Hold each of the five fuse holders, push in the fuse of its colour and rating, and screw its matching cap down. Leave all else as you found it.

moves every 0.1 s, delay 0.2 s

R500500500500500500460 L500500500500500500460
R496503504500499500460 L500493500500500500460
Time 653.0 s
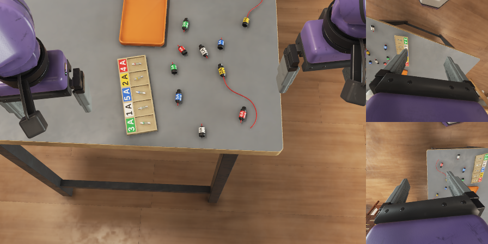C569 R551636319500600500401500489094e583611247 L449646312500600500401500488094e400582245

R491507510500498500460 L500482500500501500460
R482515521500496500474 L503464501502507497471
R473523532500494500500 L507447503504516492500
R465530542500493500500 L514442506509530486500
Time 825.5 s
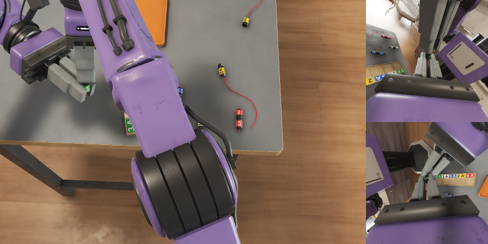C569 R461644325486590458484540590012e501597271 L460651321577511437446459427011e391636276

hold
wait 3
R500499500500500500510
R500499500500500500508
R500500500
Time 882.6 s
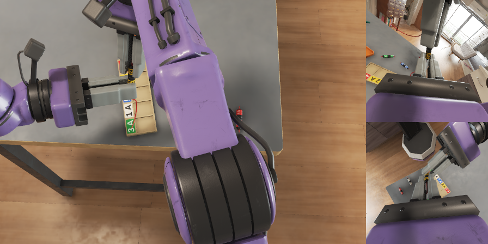C569 R480641326487590459409506541011e508590267 L480648323596514523527464411011e362619262

R500499500490567470500e489502498
R500500500491564471500
R500499500494547479500
hold
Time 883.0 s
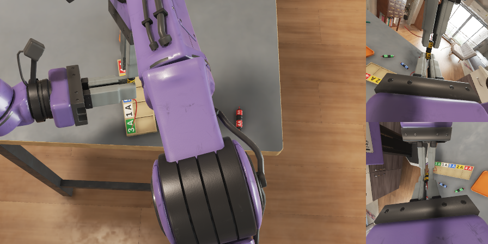C569 R480641326488590459466535587012e506591267 L480648323596514523527464411011e362619262

R500499500499511495500
hold
hold
hold
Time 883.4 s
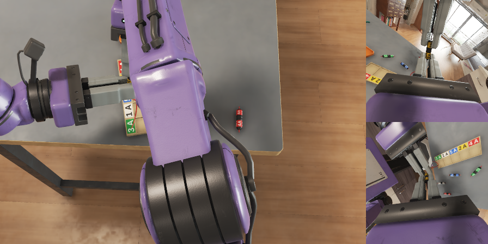C569 R480641326488591459509542590012e503591266 L480648323596514523527464411011e362619262

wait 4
R500500500500500500510
R500500500500500500508
hold
hold
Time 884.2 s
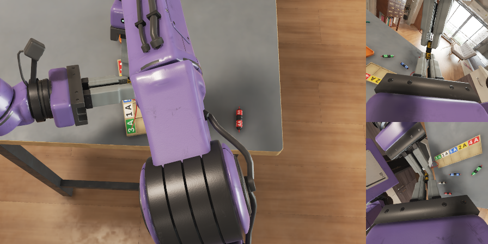C569 R480641326488591459510542590022e503591266 L480649323596514523527464411011e362619262

R500500500500502503500
R500500500501505509500
R501500500502509518500
R501500499503513528500
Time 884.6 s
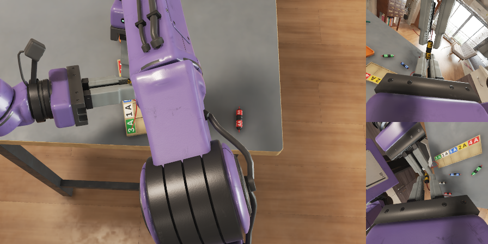C569 R480641326487590459510542590019e504591266 L480649323596515523527464411011e362619262

R501500499505516535500e527478480
R501500499505518540500
R501500500506519541500
R501500500505520541500e536485485
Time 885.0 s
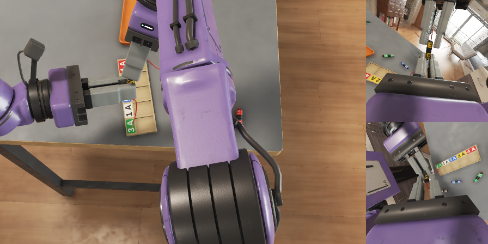C569 R480641326466587463510542590019e509586262 L480648323596515523527464411011e362619262

R501499500505519539500
R501500500504517535500
R501500500503513527500
R501500500502508516500
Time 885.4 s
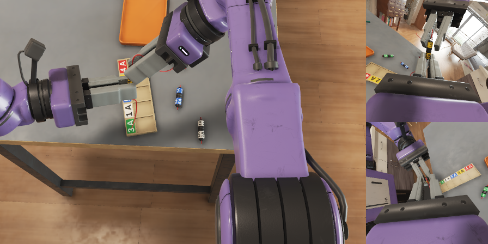C569 R480641326422560481510542590019e520580257 L480648323596515523527464411011e362619262

R501500500501504507481
R500499500
hold
hold
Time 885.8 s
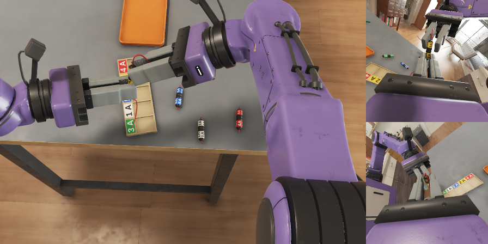C569 R480641326409540492511542590012e528580256 L480648323596515523527464411011e362619262

hold
hold
hold
hold
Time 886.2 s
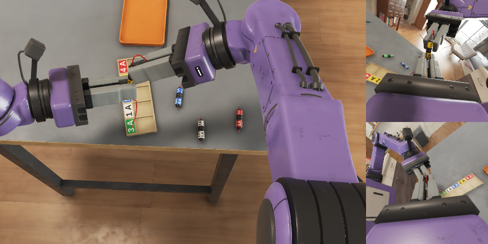C569 R480641326409540493511542590011e528580256 L480648323596515523527464411011e362619262

hold
hold
L500500500500500500513
hold
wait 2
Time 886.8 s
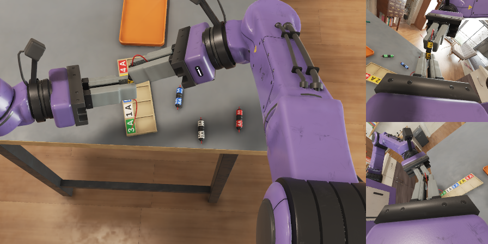C569 R480641326409540493511542590011e528580256 L480648323596515523527464411013e362619262

L495499498500500500516
L485498496
L470496491
L453494486
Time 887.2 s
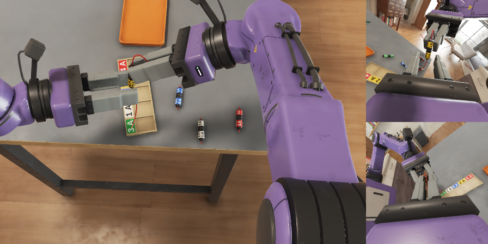C569 R480641326409540493511542590011e528580256 L480648323596515523527464411040e362619261

R503497502e499501501 L443494481
R511493506502500500500e503502502 L439494478
R522488515510498497500e504503503 L446496478
R533486525523494493500e503503503 L458497481
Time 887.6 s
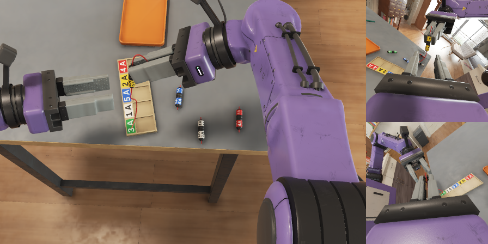C569 R480641326409540492511542590011e528580256 L468647319596515524527464411040e354617254

R539488534538490488500e497502504 L473499487
R540493537550486482500e489501504 L486499493
R537499538556481478500e482501503 L494500497
R533504536558478474500e476501503
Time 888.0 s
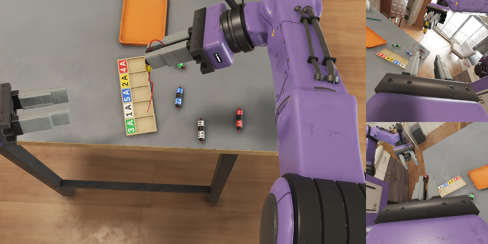C569 R489637332411546496508523597011e529581257 L453646313596514524527464411040e344616242

R530508535556474471500e473503504
R528512534554472468500e471504505
R526516533551469465500e469506506
R525520533548467463500e468508506
